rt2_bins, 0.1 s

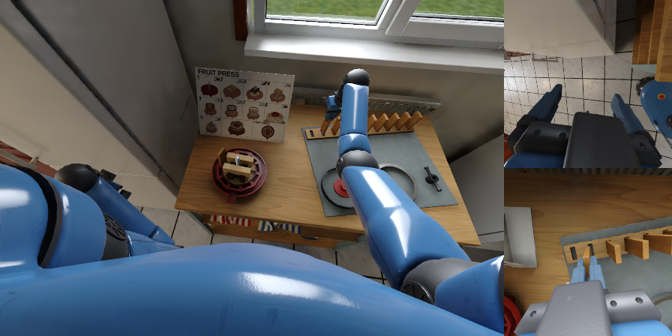R 738 -257 135, 21 4 -98, 21 -98 1, 11. L 287 511 168, 23 33 -92, -21 -90 -38, 94. Base. Camera 95 8 785, 47 6 -88, 12 -99 0

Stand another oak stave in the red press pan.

0 120 141 137 128 128 128 255 128 128 128 128 128 128 0 128 128 128
